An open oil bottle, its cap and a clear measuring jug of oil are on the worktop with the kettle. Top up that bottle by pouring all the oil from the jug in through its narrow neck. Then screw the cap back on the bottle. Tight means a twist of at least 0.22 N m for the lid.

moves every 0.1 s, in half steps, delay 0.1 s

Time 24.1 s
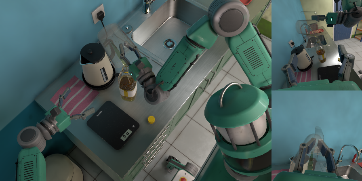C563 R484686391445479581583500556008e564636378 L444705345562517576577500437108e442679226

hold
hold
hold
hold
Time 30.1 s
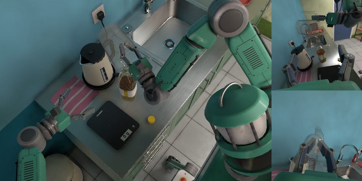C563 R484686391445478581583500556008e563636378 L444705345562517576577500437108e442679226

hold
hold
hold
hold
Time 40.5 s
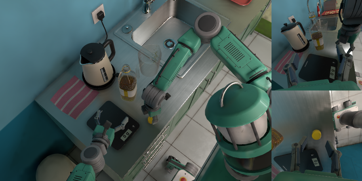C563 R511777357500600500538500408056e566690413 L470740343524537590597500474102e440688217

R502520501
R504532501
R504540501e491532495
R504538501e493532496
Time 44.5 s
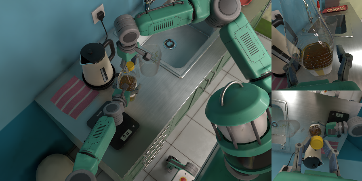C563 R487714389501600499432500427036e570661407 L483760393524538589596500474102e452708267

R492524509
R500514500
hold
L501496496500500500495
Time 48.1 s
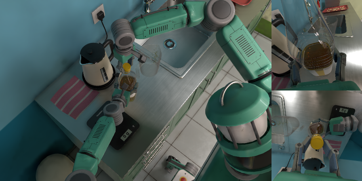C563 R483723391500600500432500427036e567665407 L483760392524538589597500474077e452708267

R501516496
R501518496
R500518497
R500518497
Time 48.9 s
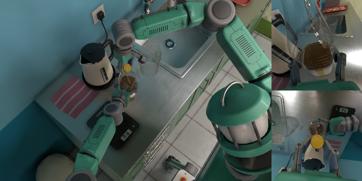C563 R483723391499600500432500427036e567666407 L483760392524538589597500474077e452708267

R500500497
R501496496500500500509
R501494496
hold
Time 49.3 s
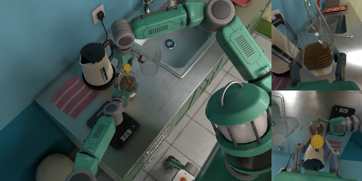C563 R483723391500600500432500427036e567665407 L483760392524538589597500474077e452708266

hold
R498496499
hold
R498496499
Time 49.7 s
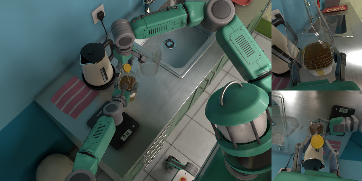C563 R483723392500600500432500427037e567665407 L483760392524538589597499474077e452708267

hold
hold
hold
R501496498500500500490
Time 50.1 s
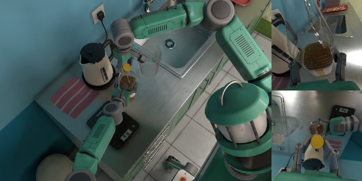C563 R483723392500600500432500427037e567665407 L483760393524538589597499474077e452708267

hold
hold
hold
hold
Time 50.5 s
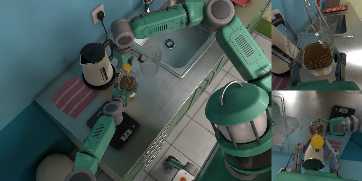C563 R483723392500600499432500427037e567665407 L483760393524538589597499474077e452708267

hold
R498496499500502497500
R497496500494502492500
R496494499489500488500
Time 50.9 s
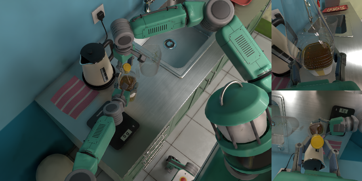C563 R483723392501600499432500427036e567666407 L483760393524538589597499474077e452708267

R496494499486500485500e466528487
R497496500485500484500
R497498500485500484500
R498498499486500485500
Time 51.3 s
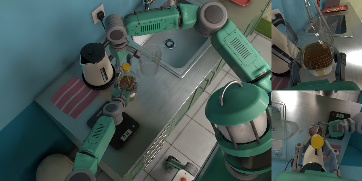C563 R482723393514598487432500427036e560671404 L483760393525538589597499474077e452707267

R498500499487500484500
R498502499489500485500
R498504499489500488500
R500504497491500492500
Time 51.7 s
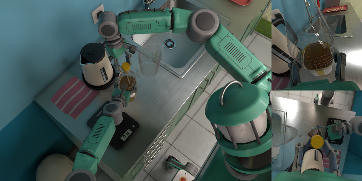C563 R482723393524595478432500427036e555674401 L483760392525538589597499474077e452708267

R503502497
R504502495
hold
hold
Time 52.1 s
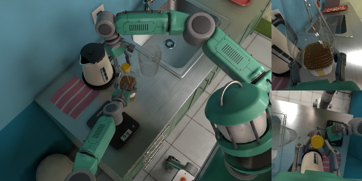C563 R482724393527593474432500427036e553676399 L483760392524538589597499474077e452708267

hold
R501498496501500498510
hold
hold
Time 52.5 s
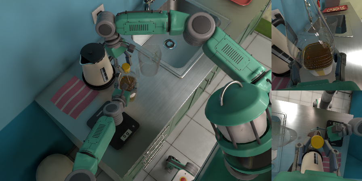C563 R482724393528593474432500427036e552676399 L483760392524538589597500474077e452708267

hold
hold
hold
R501496496505500507500
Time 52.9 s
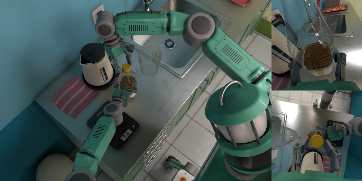C563 R482725393528593475432500427047e552676399 L483760392524538589596500474077e452708267

R504498495514500515500
R505498494520500523500
R505496494525500527500
R504496495525502527500e539480523
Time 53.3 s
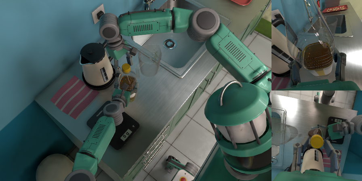C563 R482725392519597483432500427047e558672403 L483760392524538589596500474077e452708267

R504498495523502525500
R501498496517500520500
R501496496
hold
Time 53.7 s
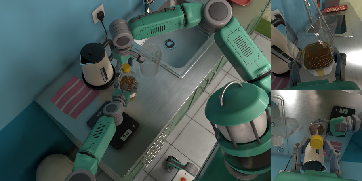C563 R483725392501600499431500427047e566667407 L483760392524538589596500474077e452708267

hold
R501496496500500500483
hold
hold
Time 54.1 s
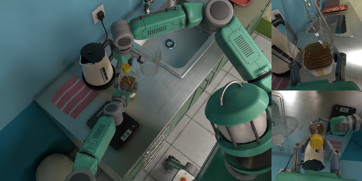C563 R483725392500600500432500427046e567667407 L483760392524538589596500474077e452708267

hold
hold
hold
hold
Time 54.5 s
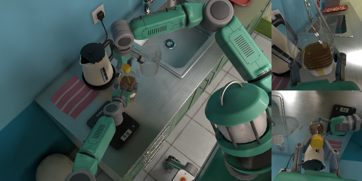C563 R483725392500600500431500427036e567666407 L483760392524538589597500474077e452708266

hold
R501498496500500500492
R501502496
hold
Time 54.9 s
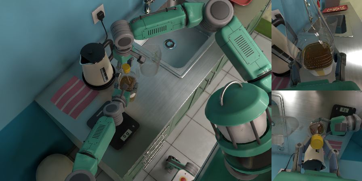C563 R483725392500600500431500427036e567666407 L483760392524538589597500474077e452708266

R500506497
hold
hold
R501506496500544500500
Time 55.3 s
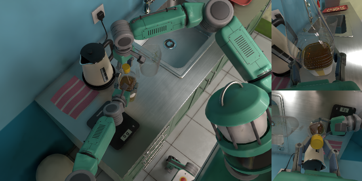C563 R483725392500600500431500427036e567667407 L483760392524538589597500474077e452708267

R501506496500588500500e492496493
R501506496500604500500
R500506497500606500500e492492491
R498506496500606500500
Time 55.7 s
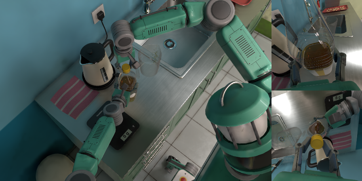C563 R483725392500600500405500470036e567664406 L483760392524538589596500474077e452708267

R498506496500606500500e489492488
R498506496500608500500
R498506496500608500500e491492489
R498504496500606500500 L503496497502500501500
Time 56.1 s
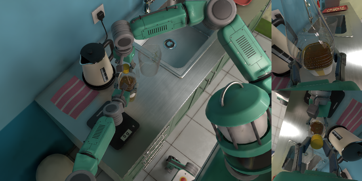C563 R483725392500600500417500555036e567659404 L483760392525538589596499474077e452708267

R498504496500606500500
R500504497500608500500e490486484
R500504497500608500500
R500504497500608500500e489488482
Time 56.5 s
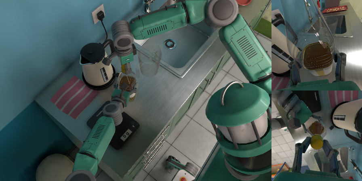C563 R483725392500600500471500596036e566656401 L483760392525538589596499474077e452708267

R498504496500608500500
R498504499500606500500
R498504499500606500500e489488480
R498502499500608500500
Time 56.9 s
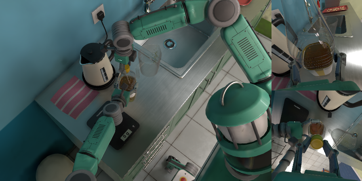C563 R483725392500600500547500588036e566650396 L483760392525538589596499474077e452708267

R498502499500608500500
R498502499502608501500e488488477
R498502499502608501500
R500502500500606503500
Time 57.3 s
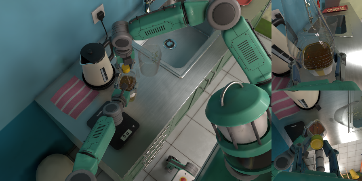C563 R483725392501600500596499528036e564646391 L483760392525538589596499474077e452708267

R500502500502606501500
R500502500502608501500e484490470
R500500500502602501500
R500500500502564501500
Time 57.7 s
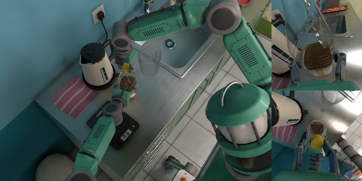C563 R483726392501600500588499452036e563641384 L483760392525538589596500473077e452708267

R500500500502526501500
hold
hold
R500500500500526500500
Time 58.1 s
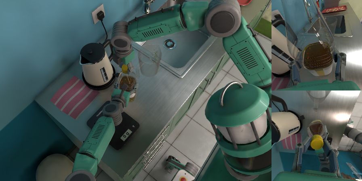C563 R483726392501600500571500430036e562640381 L483760392525538589596500473077e452708267

R500500500500546500500
R501500498502536501500
hold
hold
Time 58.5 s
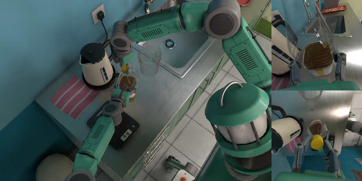C563 R483726392501600500557500418036e561639379 L483760392526537589596500472077e452708267

hold
R500500500500506500524 L503496497500494500525
hold
hold
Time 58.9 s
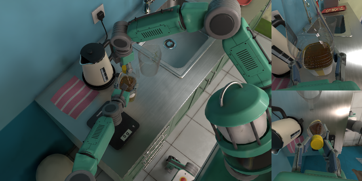C563 R483726392501600500556500417036e561639379 L483760392526538589596500472077e452708267

hold
hold
hold
L501498498
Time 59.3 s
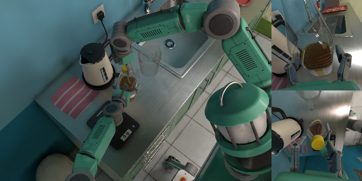C563 R483726392501600500555500416060e561639379 L483760392524538589596500474102e452709266

hold
R503488497 L499494492
R503474497 L496488478
R505456494500500503500e512492505 L490480460
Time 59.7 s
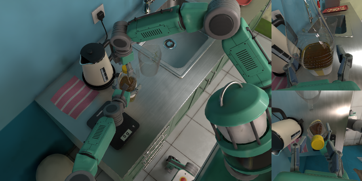C563 R483726392501600500554500416060e561639379 L483760392524538589597500474102e452709266

R511440494499500507500 L486472443
R525440498497500516500 L484466433
R546454505498500524500 L484464430
R559470511495500530500 L485460434
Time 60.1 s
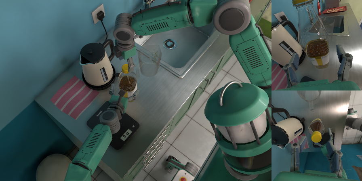C563 R485715392494600499554502416060e569633379 L480755381524537590597500474102e446704255

R566484512494500532500 L488458440
R566490515494500532500e604486542 L489458451
R564490515495500530500e601496542 L492464464
R556492511498500524500 L496476478
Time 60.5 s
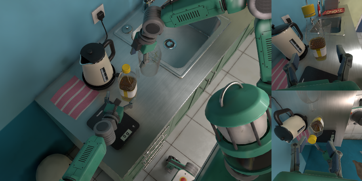C563 R498711394471596496552512416060e592625386 L477746368524537590597500475102e442697243

R544494507498500517500
R529494504498500509500
hold
hold
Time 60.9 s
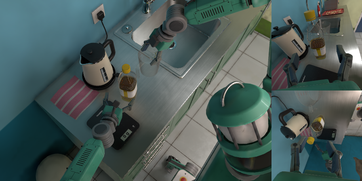C563 R508710397458591494550517415060e607625391 L476744365524538590597500474102e442694240

hold
hold
hold
hold
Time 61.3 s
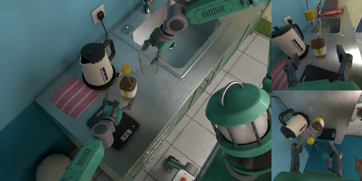C563 R508710397458591493550517415060e608625391 L476744365524538590597500474102e442694240

hold
hold
hold
hold
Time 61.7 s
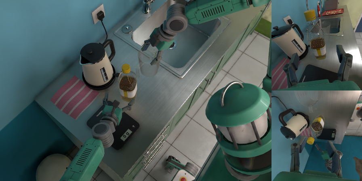C563 R508710397458591493550517415060e607625391 L476744365524538590597500474102e442694240

hold
hold
hold
hold
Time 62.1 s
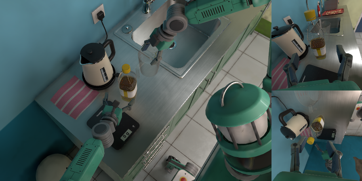C563 R508710397458591493550517415060e607625391 L476744365524538590597500474102e442694240

hold
hold
hold
hold
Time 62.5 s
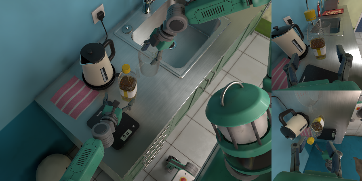C563 R508710397458591493550517415060e607625391 L476744365524538590597500474102e442694240

done
